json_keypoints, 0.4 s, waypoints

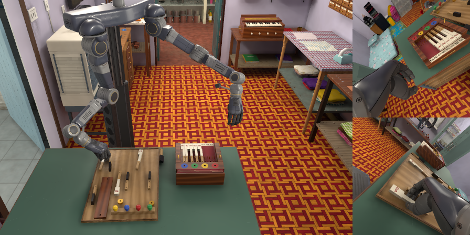R 233 -368 849, 5 4 -100, 73 69 7, 8, tips 15 35 124, 23 58 125, 6 57 125, -10 40 64, -21 39 57. L 646 198 991, -13 5 -99, -64 76 12, 20, tips 15 -29 124, 21 -64 125, 4 -64 126, -12 -65 122, -28 -67 109. Base. Camera 1282 -954 1890, -55 62 -56, 75 67 0
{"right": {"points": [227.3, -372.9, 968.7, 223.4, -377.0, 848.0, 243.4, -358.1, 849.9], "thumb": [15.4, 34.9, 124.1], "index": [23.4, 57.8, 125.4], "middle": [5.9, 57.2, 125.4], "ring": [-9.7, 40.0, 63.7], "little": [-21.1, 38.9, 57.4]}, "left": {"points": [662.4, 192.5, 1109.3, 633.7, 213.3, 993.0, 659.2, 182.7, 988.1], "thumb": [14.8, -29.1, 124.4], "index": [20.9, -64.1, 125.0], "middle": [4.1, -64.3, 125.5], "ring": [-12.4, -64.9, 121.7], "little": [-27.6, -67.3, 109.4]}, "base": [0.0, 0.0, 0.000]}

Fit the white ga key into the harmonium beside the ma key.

{"right": {"points": [227.6, -372.5, 979.2, 226.5, -374.0, 858.8, 241.0, -360.3, 860.2], "thumb": [16.2, 46.2, 120.6], "index": [22.4, 50.8, 123.4], "middle": [5.8, 50.0, 122.6], "ring": [-9.7, 40.1, 58.9], "little": [-20.7, 39.2, 53.9]}, "left": {"points": [662.5, 192.4, 1109.4, 633.8, 213.0, 993.0, 659.1, 182.8, 988.2], "thumb": [14.6, -29.7, 124.8], "index": [20.9, -64.3, 125.1], "middle": [4.2, -65.0, 124.9], "little": [-27.6, -67.4, 109.4]}, "base": [0.0, 0.2, 0.000]}
